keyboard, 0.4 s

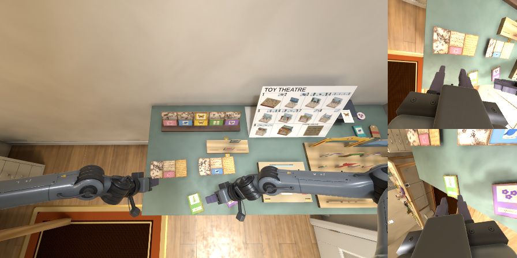R 77 803 -18, -61 77 -20, 73 64 23, 26. L -181 754 50, 31 94 17, 95 -31 0, 36. Base. Head 0 69. Camera 890, 0 93 36, 100 0 0

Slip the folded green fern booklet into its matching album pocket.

R> a26 f10 w1 i4 l13 z39
